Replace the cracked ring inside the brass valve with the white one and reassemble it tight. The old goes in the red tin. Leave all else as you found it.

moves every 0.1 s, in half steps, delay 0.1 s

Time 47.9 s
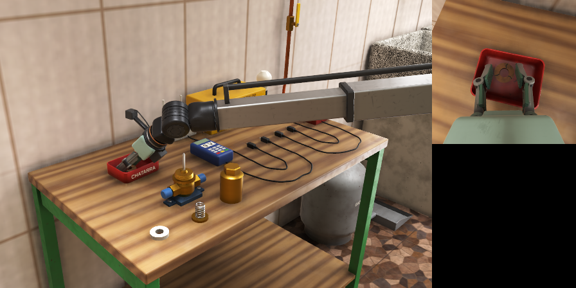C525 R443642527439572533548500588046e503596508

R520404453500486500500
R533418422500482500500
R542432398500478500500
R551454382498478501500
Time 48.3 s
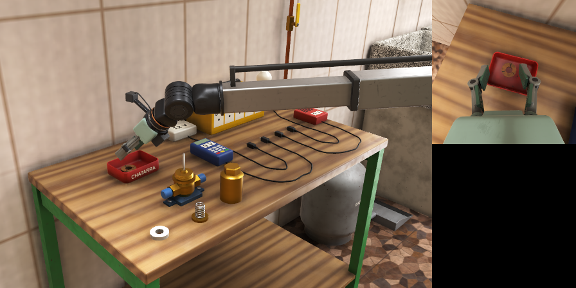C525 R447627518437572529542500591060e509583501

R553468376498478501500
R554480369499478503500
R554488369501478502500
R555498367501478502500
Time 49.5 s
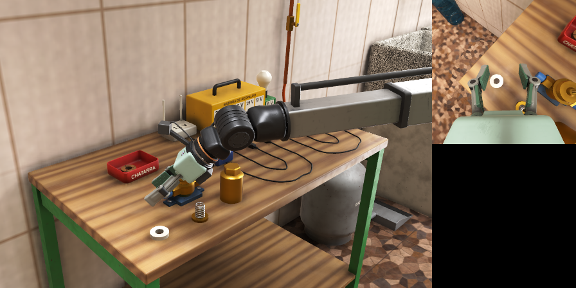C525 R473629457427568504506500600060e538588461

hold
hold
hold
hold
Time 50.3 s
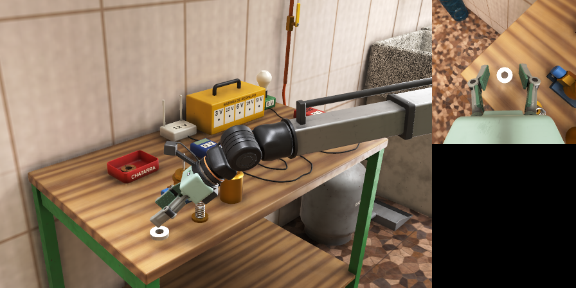C525 R473637455427568502503500600060e539596460

R501554502
R501542502
R500524500
hold
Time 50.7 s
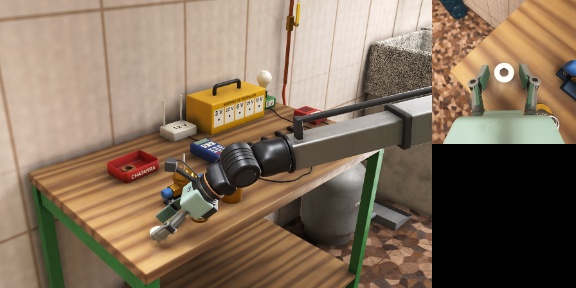C525 R473645455426568502503500600060e539602460

hold
R500502500500500500460
R500500500500500500460
R500500500500500500460
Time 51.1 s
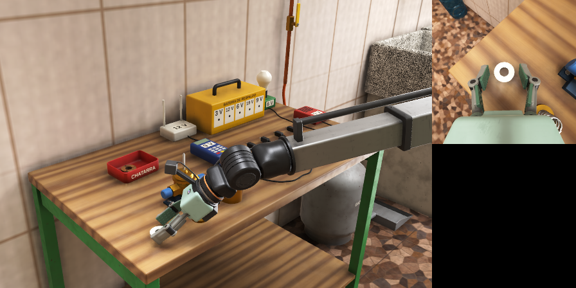C525 R473645455426568502503500600047e539603460

R500500500500500500460
R500498500500500500490
R500488500500500500490
R500474500500500500490
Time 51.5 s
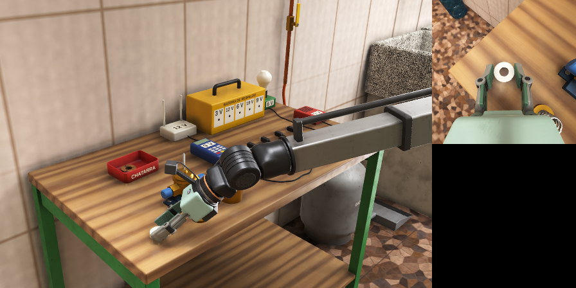C525 R473645455426568502503500600041e539602460

R500460500
R500456500
R500466500
R500480500
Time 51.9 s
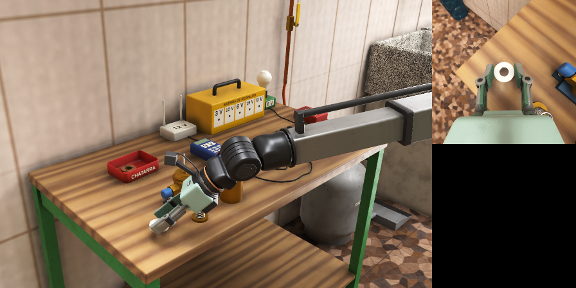C525 R473639455426568502503500600041e539597460

hold
hold
hold
hold
R506472519500504500500
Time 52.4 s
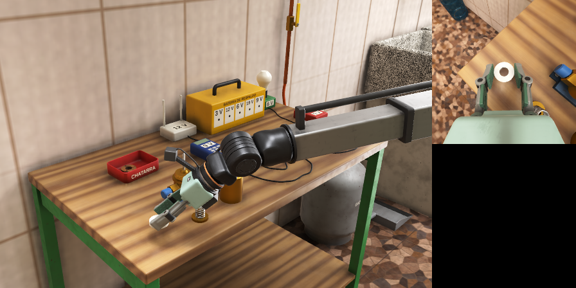C525 R473638455426568502503500600041e539596460

R510444539500506500500
R520416570500508500500
R526406589500510500500
R530406604500512500500
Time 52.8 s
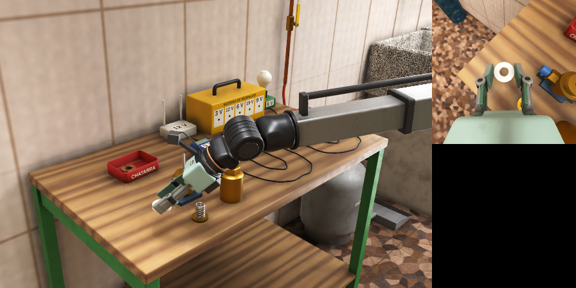C525 R476627464427568505507500600041e542586466

R532410614500512500500
R533418623500512500500
R534430624500512500500
R532460610500510500500
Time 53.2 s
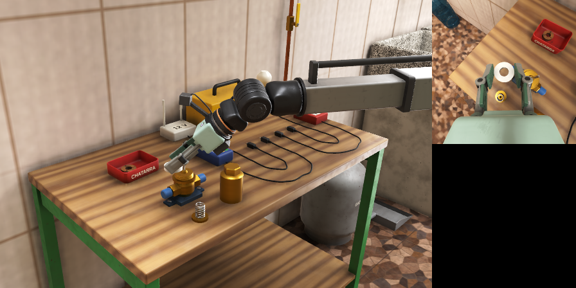C525 R481613483427568510513500599041e547574481

R527494591500510500500
R517540558
R507574532
R503582512
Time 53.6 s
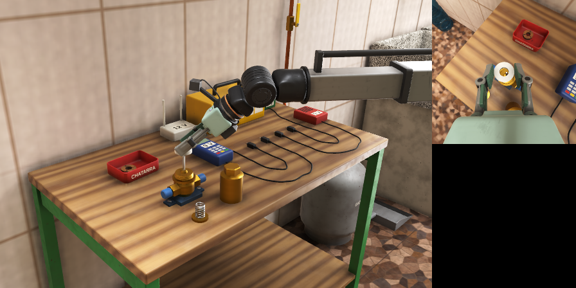C525 R485616495428568513518500598041e551577490

R501570502
R500552500
R499536498
R499522498
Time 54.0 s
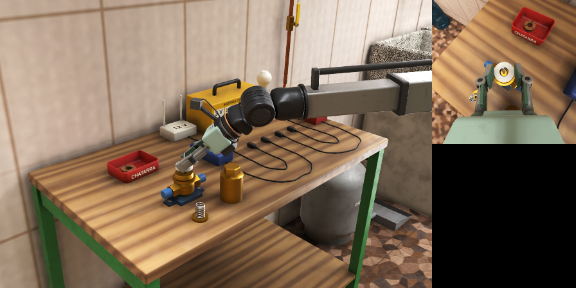C525 R485626495428568513518500598041e551585490

hold
hold
hold
R500502500500500500515
hold
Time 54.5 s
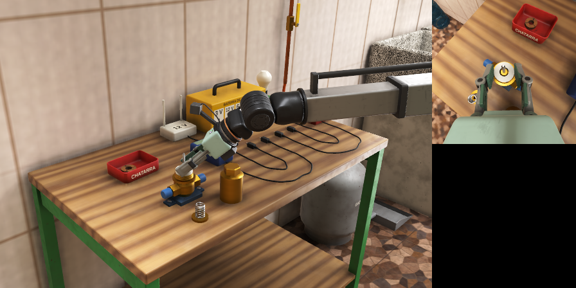C525 R485627495428568513518500598041e550587490

hold
hold
R500494500
R502472499500502500500
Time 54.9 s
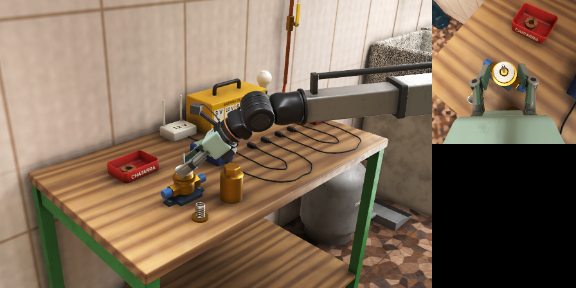C525 R485627495428568513518500598056e550587490

R504446494500504500504
R511436474500508500500
R522444450499512498500
R533476422499516498500
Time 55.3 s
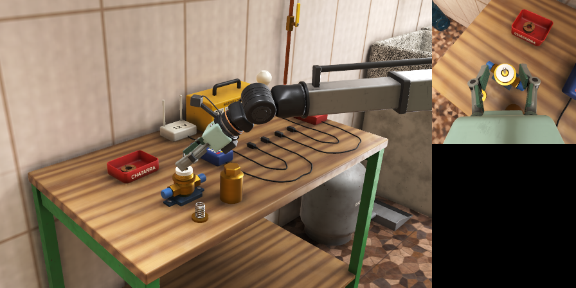C525 R486620493428568515520500598060e552579486

R541506405499518498500
R542542403499520498500
R540564412499520498500
R528572437500518500500
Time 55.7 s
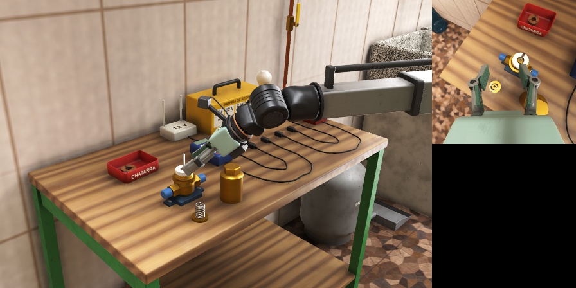C525 R492621478431569522530500595060e556582469

R518566460500514500500
R509546479
hold
hold
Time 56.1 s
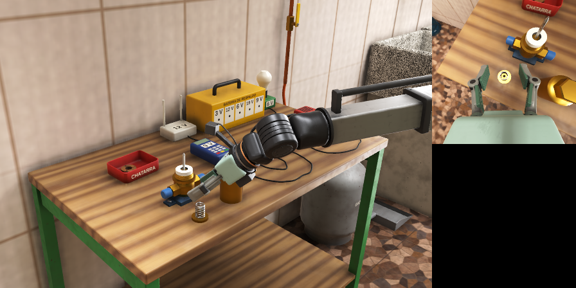C525 R495631472433569527537500593060e557589463

hold
hold
R500524500
R501548502
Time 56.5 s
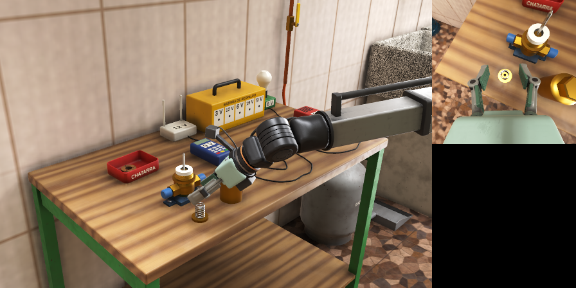C525 R495632471433569527537501593060e557590463

R501564502
R500564500
R500554500
R500542500
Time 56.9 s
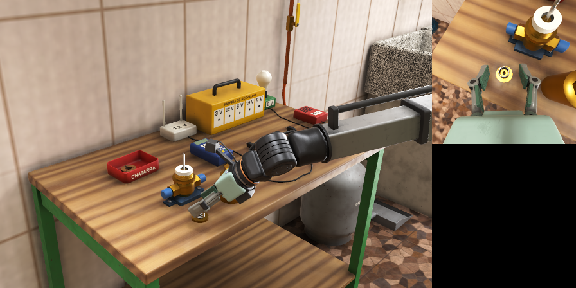C525 R495642472433569527537500593060e557599463

R500524500
hold
hold
hold
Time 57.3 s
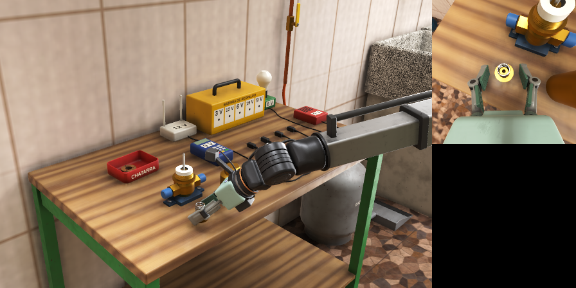C525 R495645472433569527537500593060e557602463

R500500500500500500460
R500500500502500499460
R500500500502500499460
R500500500500500500460
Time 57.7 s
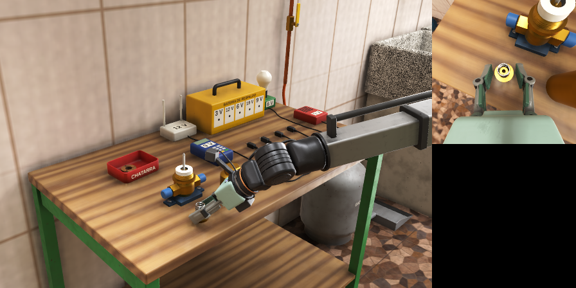C525 R495645472433569527537500593036e557602463

R500502500500500500490
R500502500500500500490
R500494500500500500490
R500482500
R500466500
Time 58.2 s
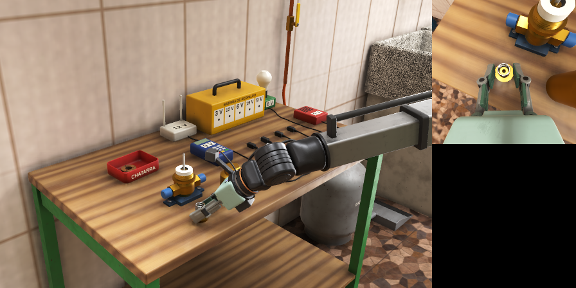C525 R495645472433569527537500593036e557601463

R500456500
R500458500
hold
hold
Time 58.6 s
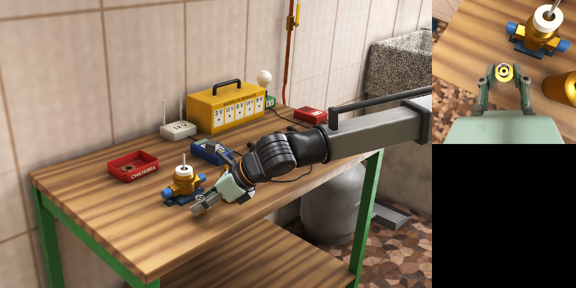C525 R495638472433569527537500593036e557595463

hold
hold
R500470504500496500500
R496440510500492500500
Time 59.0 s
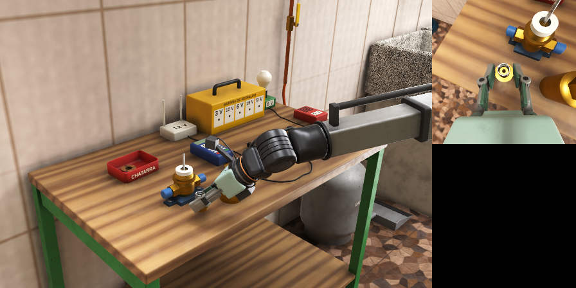C525 R495637472433569527537500593036e557595463

R489408526500486500500
R481394543500484500500
R472396563500482500500
R465402577500482500500
